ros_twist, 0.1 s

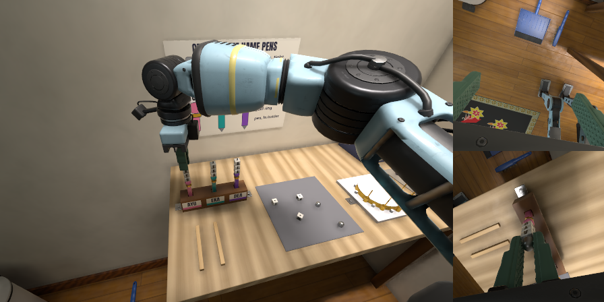R 593 -34 169, -1 0 -100, 96 -28 0, 13. L 489 381 245, 0 0 -100, 0 -100 0, 110. Base. Head -18 36. Camera 222 -27 465, 77 -25 -59, -31 -95 0

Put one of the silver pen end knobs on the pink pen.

right_twist: {linear: {x: 0.000, y: -0.003, z: -0.002}, angular: {x: -0.04, y: 0.00, z: -2.11}}
right_gripper: {position: 0.007}
left_twist: {linear: {x: 0.000, y: 0.000, z: 0.000}, angular: {x: 0.00, y: 0.00, z: 0.00}}
left_gripper: {position: 0.110}
cmd_vel: {linear: {x: 0.000, y: 0.000}, angular: {z: 0.00}}
head: {pan: 0.00, tilt: 0.00}
